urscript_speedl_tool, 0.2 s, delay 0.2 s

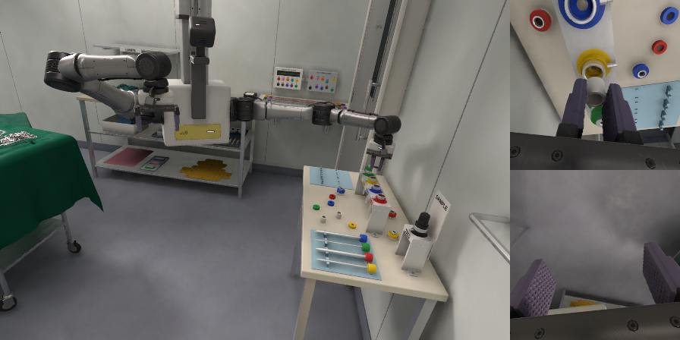R -271 280 850, 0 100 0, -94 0 -33, 94. L 529 463 1084, 0 100 0, -87 0 49, 20. Base. Camera 1464, 3 43 90, 100 -7 0

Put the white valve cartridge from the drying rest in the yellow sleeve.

speedl(in_tool([0.000, 0.000, 0.000, 0.00, 0.00, 0.00]), a=5) # right
rq_move(0) # right
speedl(in_tool([0.000, 0.000, 0.000, 0.00, 0.00, 0.00]), a=5) # left
rq_move(255) # left
set_base([0.000, 0.000, 0.00])
